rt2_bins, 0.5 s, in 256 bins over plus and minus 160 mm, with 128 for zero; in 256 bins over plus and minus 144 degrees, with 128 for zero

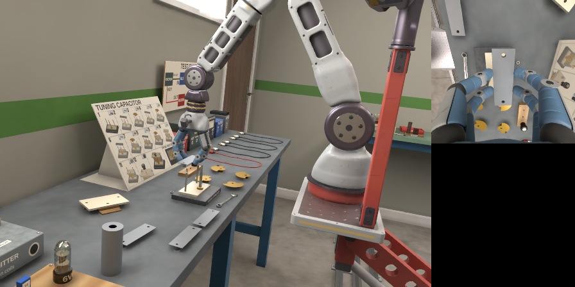R 695 5 129, 2 2 -100, 100 2 2, 34, tips 18 -24 147, 18 26 147, -18 25 147, -18 -25 146. Base. Camera 281 1070 442, 29 -93 -22, -94 -32 9

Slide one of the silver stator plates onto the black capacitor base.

0 126 116 127 128 128 128 217 128 128 128 128 128 128 128 128 128 128 128 128 128 128 128
